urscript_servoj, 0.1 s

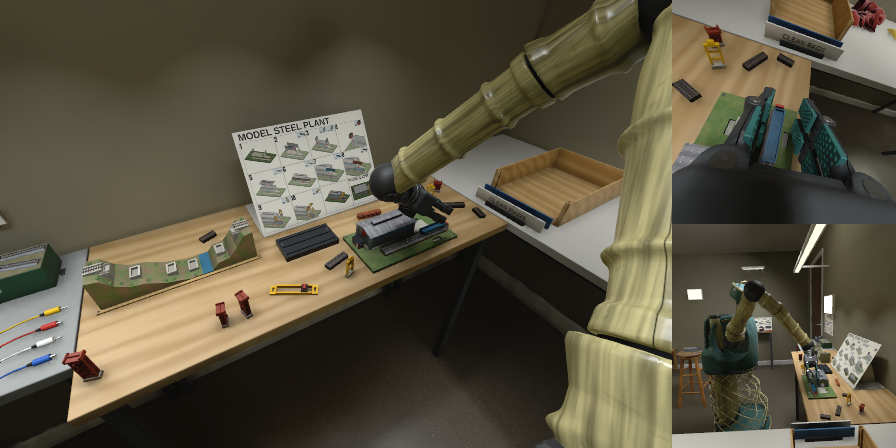R joints 144 36 8 117 76 78 143, 658 -548 95, 9 -80 -60, -99 -11 0, 34. Torso joints 531. Base. Head -22 38. Camera 131 -33 573, 73 -30 -61, -38 -93 0
servoj([2.5192, 0.6315, 0.1411, 2.0441, 1.3200, 1.3668, 2.5023])
rq_move(177)
set_torso([0.531])
set_base([0.000, 0.000, 0.0000])
set_head([-0.3846, 0.6569])

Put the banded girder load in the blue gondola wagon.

servoj([2.5265, 0.6262, 0.1475, 2.0381, 1.3331, 1.3706, 2.4896])
rq_move(127)
set_base([0.000, 0.000, -0.0003])
